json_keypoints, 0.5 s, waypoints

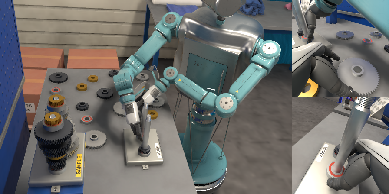R 620 -61 52, -19 37 -91, 87 49 2, 31, tips 17 15 124, 14 77 126, 6 45 63. L 461 -200 31, 21 -61 -77, -94 -33 0, 64, tips 15 6 124, 15 -100 125, 7 -44 74. Base. Camera 1452 382 879, -73 -39 -57, -52 85 10
{"right": {"points": [642.7, -106.1, 161.3, 597.2, -73.8, 52.0, 641.9, -48.9, 52.8], "thumb": [16.8, 14.8, 124.5], "index": [14.4, 77.3, 125.6], "middle": [6.4, 44.8, 62.7]}, "left": {"points": [435.7, -126.9, 123.1, 421.4, -213.7, 31.4, 500.4, -186.1, 31.2], "thumb": [15.4, 6.4, 124.4], "index": [15.1, -100.4, 125.4], "middle": [6.6, -44.0, 73.9]}, "base": [0.0, 0.0, 0.000]}

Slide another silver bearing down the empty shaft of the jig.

{"right": {"points": [645.2, -104.7, 180.5, 604.3, -69.3, 71.7, 637.1, -51.1, 71.8], "thumb": [15.7, 20.8, 124.8], "index": [15.4, 70.7, 125.8], "middle": [6.4, 43.3, 74.2]}, "left": {"points": [435.6, -126.9, 123.2, 421.4, -213.7, 31.5, 500.3, -186.2, 31.3], "thumb": [15.4, 6.1, 124.4], "index": [15.2, -99.7, 125.4], "middle": [6.6, -44.0, 74.0]}}
